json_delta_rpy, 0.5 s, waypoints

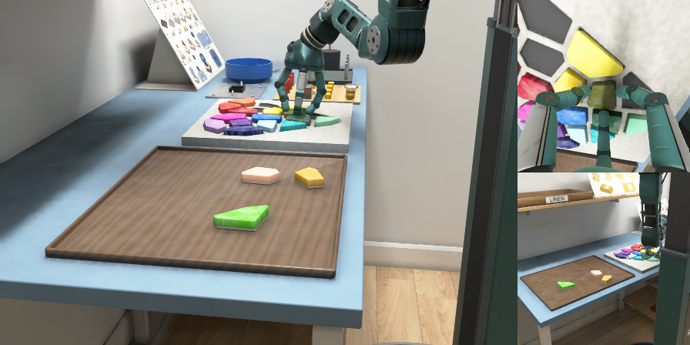R 292 -340 39, 12 6 -99, -85 52 -7, 45, tips 0 -32 153, 25 15 153, -27 15 152. Base. Camera 262 1184 395, 8 -94 -32, -100 -8 0

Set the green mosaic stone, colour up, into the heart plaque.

{"arm": {"position": {"x": 18.3, "y": 24.5, "z": 22.0}, "rotation": {"roll": -0.3, "pitch": 0.6, "yaw": 3.6}, "grip": 0.47, "thumb": {"thumb_x": 0.0, "thumb_y": -11.0, "thumb_z": 0.0}, "index": {"index_x": 11.6, "index_y": 6.3, "index_z": 0.1}, "middle": {"middle_x": -11.8, "middle_y": 6.8, "middle_z": 0.1}}}
